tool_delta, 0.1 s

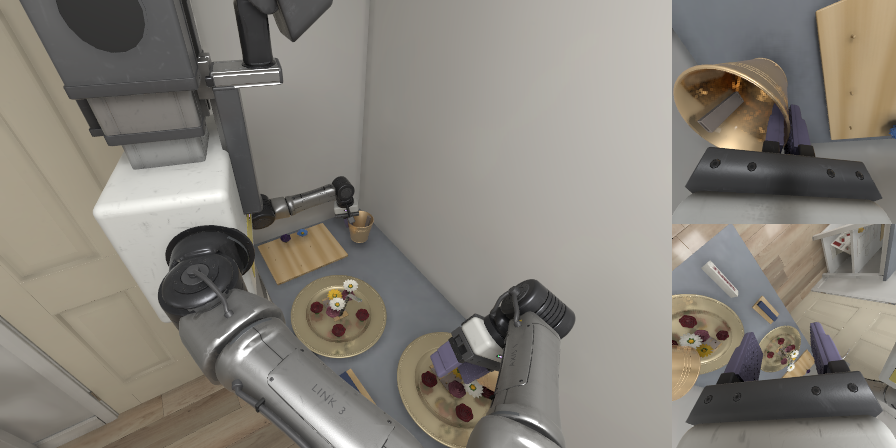R 206 566 265, -57 82 -11, -81 -58 -8, 60. L 52 876 1016, 16 99 -1, -99 16 0, 6. Base. Camera 975, 0 66 75, 100 0 0

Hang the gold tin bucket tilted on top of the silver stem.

R500500500 L503498484501502500494 B500500500
